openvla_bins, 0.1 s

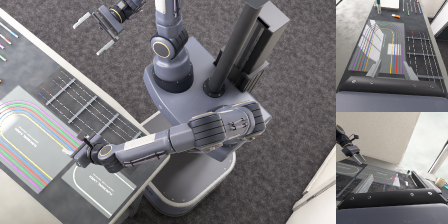R -277 -255 1695, -66 66 -36, -65 -74 -16, 110. L -319 110 1638, -67 -14 73, 61 -66 43, 60. Camera 1661, 15 -44 -89

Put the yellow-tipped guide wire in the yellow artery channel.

done
